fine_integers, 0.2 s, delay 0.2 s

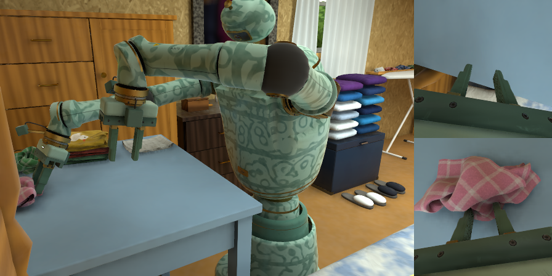R 781 -96 837, 49 11 -87, 19 -98 -1, 36. L 599 148 971, 18 -8 -98, -98 0 -18, 40. Base. Camera 757 789 1204, -48 -83 -30, -87 50 -1
78099,-9616,83723,-29630,-2866,-7927,3600,59939,14787,97064,-21626,21687,-2855,3985,0,0,0

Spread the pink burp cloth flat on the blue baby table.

78182,-9585,83338,-29656,-2864,-7897,3044,59999,14781,97038,-21629,21689,-2846,3985,6,16,1
